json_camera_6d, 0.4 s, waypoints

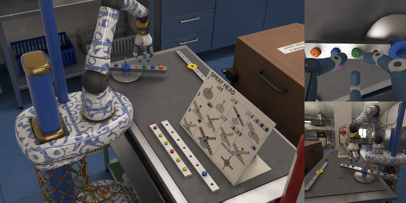R -42 -230 2062, 2 80 60, -81 -33 48, 31, tips 0 -24 147, 21 12 147, -20 12 146. Base. Camera 1206, 0 -79 -61
{"arm": {"position": [-0.042, -0.230, 2.062], "rotation": [-0.581, 0.496, -0.645, -0.814, -0.331, 0.478], "gripper": 0.031, "thumb": [0.000, -0.024, 0.147], "index": [0.021, 0.012, 0.147], "middle": [-0.020, 0.012, 0.146]}, "base": [0.000, 0.000, 0.000]}

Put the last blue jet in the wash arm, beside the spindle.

{"arm": {"position": [0.010, -0.153, 1.936], "rotation": [-0.648, 0.460, -0.608, -0.762, -0.376, 0.527], "gripper": 0.032, "thumb": [0.000, -0.024, 0.147], "index": [0.021, 0.012, 0.147], "middle": [-0.020, 0.012, 0.146]}, "base": [0.000, 0.000, 0.000]}
